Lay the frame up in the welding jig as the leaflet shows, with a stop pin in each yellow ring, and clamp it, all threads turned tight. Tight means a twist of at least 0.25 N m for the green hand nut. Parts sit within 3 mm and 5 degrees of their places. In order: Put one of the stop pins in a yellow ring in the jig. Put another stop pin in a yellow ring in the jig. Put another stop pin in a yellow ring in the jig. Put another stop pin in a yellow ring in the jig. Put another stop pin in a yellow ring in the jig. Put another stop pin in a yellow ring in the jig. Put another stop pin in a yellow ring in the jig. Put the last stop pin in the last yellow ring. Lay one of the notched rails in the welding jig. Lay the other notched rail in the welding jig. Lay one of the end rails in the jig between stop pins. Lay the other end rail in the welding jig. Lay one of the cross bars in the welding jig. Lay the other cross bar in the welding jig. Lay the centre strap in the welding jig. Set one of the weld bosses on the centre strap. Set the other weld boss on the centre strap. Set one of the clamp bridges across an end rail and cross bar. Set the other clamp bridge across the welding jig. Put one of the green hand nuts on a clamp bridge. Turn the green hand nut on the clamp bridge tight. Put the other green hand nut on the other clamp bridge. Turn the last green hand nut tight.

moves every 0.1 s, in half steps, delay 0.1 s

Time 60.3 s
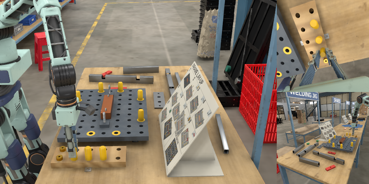C525 R439658475499600500500500400023e412531537

R500498500
R500488500
R500472500
R498450510
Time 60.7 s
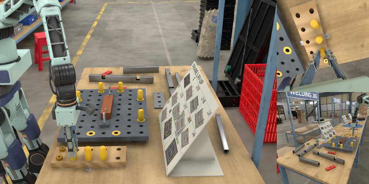C525 R439657475499600499500499400023e411529537

R495434525
R487438554
R481452580
R478470594
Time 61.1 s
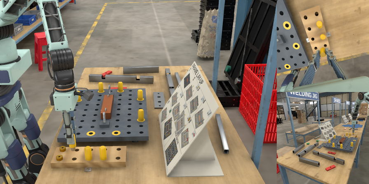C525 R437645484500600499500499400023e407516547

R476482598e484450562
R476492601e483458559
R477496603e480462554
R475500602e479466551
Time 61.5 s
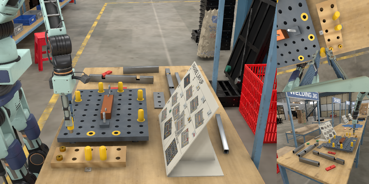C525 R432641505500600499500499400023e402506560

R475504602e477470550
R476508598e479476544
R478512594e484482540
R483520571
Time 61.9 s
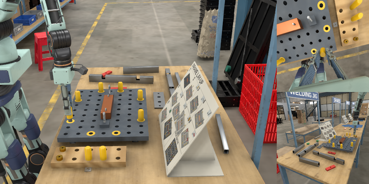C525 R427642524500600499500499400023e398501568

R488528545
R495524521
R498514506
hold
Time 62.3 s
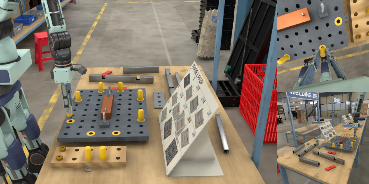C525 R424648536500600499500499400023e399501571

R501500498
hold
hold
hold
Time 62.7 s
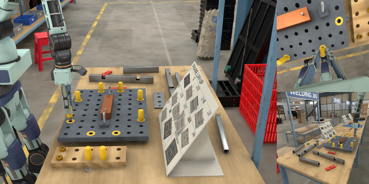C525 R425648536500600500500500400023e399501571

R500502500
R500506500
R500510500
R500510500
R500510500
